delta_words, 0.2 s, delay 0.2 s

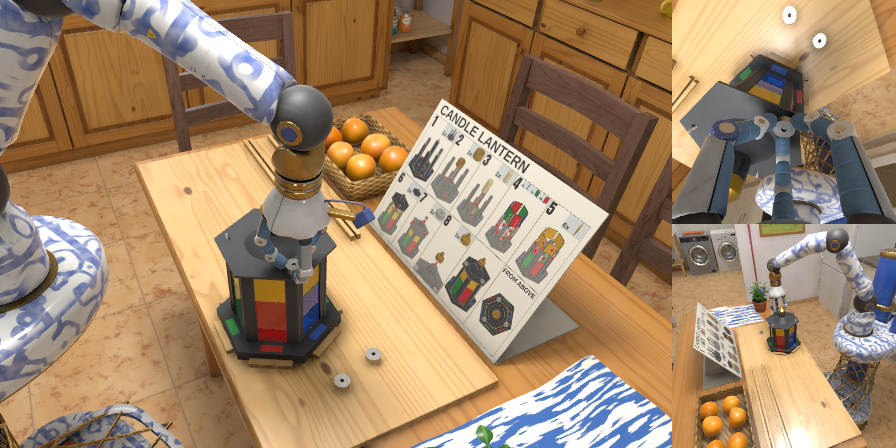R -46 561 629, -6 99 11, -65 5 -76, 19, tips 0 -17 146, 15 9 145, -16 8 146. Base. Camera 763, 2 61 79, 100 -3 0

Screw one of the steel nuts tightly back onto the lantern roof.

R near 2 tipnear 2 cw 39 tipleft 5 open 2t500498500i501500500m498500499 B500500500
